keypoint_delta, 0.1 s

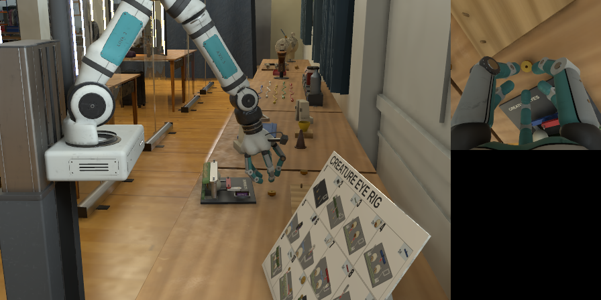R 127 480 1463, 29 95 9, -96 29 5, 42, tips 0 -29 146, 27 -9 146, 17 23 146, -17 23 147, -27 -9 146. Base. Camera 551, 0 26 96, 100 0 0

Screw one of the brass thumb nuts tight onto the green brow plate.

R502501501502500498493502498t500500500i500500500m500500500r500501500l500500500 B500500500
